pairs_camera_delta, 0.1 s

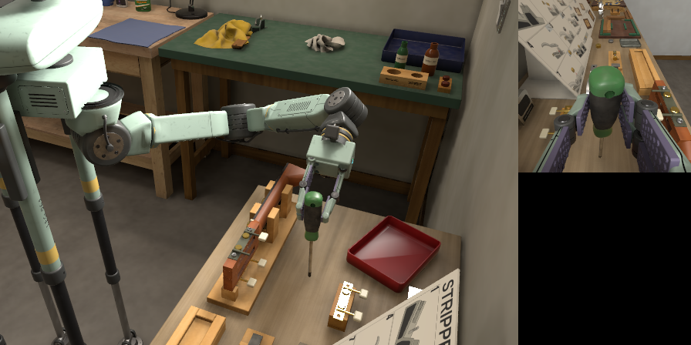R 100 67 828, -33 81 -49, -94 -21 27, 33. Base. Camera 689, 3 -82 -57

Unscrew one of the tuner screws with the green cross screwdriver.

position x=+0 y=+5 z=+3 rotation rx=+0.3 ry=+0.2 rz=+0.2 grip=-33 | base forward=+0 left=+0 turn_left=+0.0
